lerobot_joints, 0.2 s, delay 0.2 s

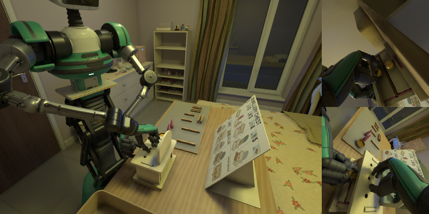R joints 76 40 -103 89 108 -27 -68, 495 -43 126, 33 10 -94, -5 100 8, 24, tips 14 27 124, 23 66 125, 6 66 125, -10 41 66, -21 39 59. L joints 44 15 -110 83 -57 -70 32, 441 -54 82, 96 27 -4, -27 96 0, 4, tips 3 -34 125, 31 -62 125, 7 -44 69, -10 -41 63, -21 -40 56. Torso joints 397. Base. Camera 840 -406 575, -55 69 -46, 78 62 -1
{"right_j1.pos": 76.3, "right_j2.pos": 40.3, "right_j3.pos": -103.3, "right_j4.pos": 89.4, "right_j5.pos": 108.2, "right_j6.pos": -26.5, "right_j7.pos": -67.7, "right_grip.pos": 25, "right_thumb_x.pos": 14.1, "right_thumb_y.pos": 27.4, "right_thumb_z.pos": 123.9, "right_index_x.pos": 23.5, "right_index_y.pos": 66.3, "right_index_z.pos": 125.2, "right_middle_x.pos": 6.2, "right_middle_y.pos": 66.1, "right_middle_z.pos": 125.2, "right_ring_x.pos": -9.6, "right_ring_y.pos": 40.5, "right_ring_z.pos": 65.8, "right_little_x.pos": -21.1, "right_little_y.pos": 38.6, "right_little_z.pos": 59.2, "left_j1.pos": 44.3, "left_j2.pos": 14.9, "left_j3.pos": -109.8, "left_j4.pos": 83.1, "left_j5.pos": -56.7, "left_j6.pos": -70.2, "left_j7.pos": 31.8, "left_grip.pos": 4, "left_thumb_x.pos": 3.4, "left_thumb_y.pos": -34.2, "left_thumb_z.pos": 125.2, "left_index_x.pos": 30.6, "left_index_y.pos": -61.8, "left_index_z.pos": 125.3, "left_middle_x.pos": 6.7, "left_middle_y.pos": -44.2, "left_middle_z.pos": 68.9, "left_ring_x.pos": -9.5, "left_ring_y.pos": -41.1, "left_ring_z.pos": 62.5, "left_little_x.pos": -21.1, "left_little_y.pos": -40.1, "left_little_z.pos": 56.3, "t1.pos": 396.8, "forward.pos": 0.0, "left.pos": 0.0, "turn_left.pos": 0.0}

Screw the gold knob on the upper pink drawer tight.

{"right_j1.pos": 74.9, "right_j2.pos": 40.1, "right_j3.pos": -102.7, "right_j4.pos": 88.2, "right_j5.pos": 109.4, "right_j6.pos": -26.8, "right_j7.pos": -69.6, "right_grip.pos": 33, "right_thumb_x.pos": 18.9, "right_thumb_y.pos": 19.7, "right_thumb_z.pos": 125.7, "right_index_x.pos": 23.2, "right_index_y.pos": 67.1, "right_index_z.pos": 125.4, "right_middle_x.pos": 6.2, "right_middle_y.pos": 66.2, "right_middle_z.pos": 125.2, "right_ring_x.pos": -9.7, "right_ring_y.pos": 40.5, "right_ring_z.pos": 66.0, "right_little_x.pos": -20.8, "right_little_y.pos": 39.0, "right_little_z.pos": 59.0, "left_j1.pos": 44.5, "left_j2.pos": 14.9, "left_j3.pos": -109.7, "left_j4.pos": 82.9, "left_j5.pos": -56.6, "left_j6.pos": -69.9, "left_j7.pos": 31.8, "left_grip.pos": 14, "left_thumb_x.pos": 15.3, "left_thumb_y.pos": -28.8, "left_thumb_z.pos": 124.1, "left_index_x.pos": 15.5, "left_index_y.pos": -65.7, "left_index_z.pos": 124.8, "left_middle_x.pos": 6.6, "left_middle_y.pos": -44.3, "left_middle_z.pos": 68.2, "left_ring_x.pos": -9.6, "left_ring_y.pos": -41.1, "left_ring_z.pos": 62.2, "left_little_x.pos": -21.5, "left_little_y.pos": -40.1, "left_little_z.pos": 56.3, "t1.pos": 396.6, "forward.pos": 0.0, "left.pos": 0.0, "turn_left.pos": 0.0}
